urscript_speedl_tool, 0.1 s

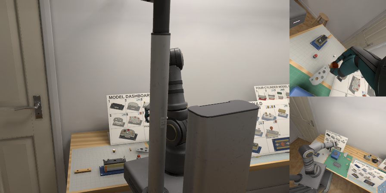R 40 456 1139, 1 100 1, -99 1 -17, 11, tips 13 23 104, 13 56 105, 5 37 53. Base. Camera 1472, 0 27 96, 100 -1 0

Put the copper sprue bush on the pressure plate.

speedl(in_tool([0.101, 0.258, -0.009, 0.00, -0.05, -1.02]), a=5)
rq_move(255)
set_thumb([0.000, 0.000, 0.000])
set_index([0.000, 0.000, 0.000])
set_middle([0.000, 0.000, 0.000])
set_base([0.000, 0.000, 0.00])
